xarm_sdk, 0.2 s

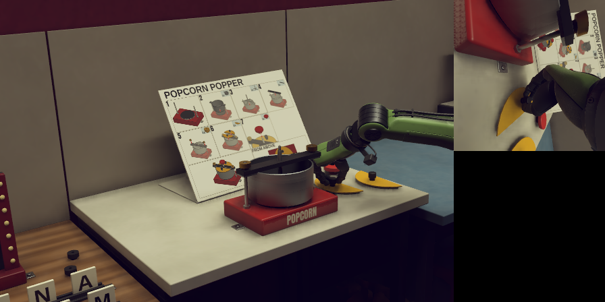R 535 -520 29, -12 -52 -84, 98 -22 0, 13, tips 15 28 124, 23 57 125, 7 56 126, -10 40 63. Base. Camera 696 897 528, 7 -96 -28, -100 -6 -5
arm.set_servo_cartesian([535.4, -519.5, 29.0, -179.8, 32.5, 77.5])
arm.set_gripper_position(117)
arm.move_thumb(15.1, 28.2, 124.2)
arm.move_index(23.3, 57.0, 125.3)
arm.move_middle(6.7, 55.9, 125.7)
arm.move_ring(-10.1, 40.5, 63.1)
base.move(0.0, 0.0, 0.0)

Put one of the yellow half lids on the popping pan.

arm.set_servo_cartesian([535.6, -519.8, 28.0, -179.7, 32.4, 77.6])
arm.set_gripper_position(4)
arm.move_thumb(16.1, 40.0, 121.4)
arm.move_index(22.5, 52.2, 123.7)
arm.move_middle(5.6, 49.9, 122.5)
arm.move_ring(-10.1, 40.5, 60.8)
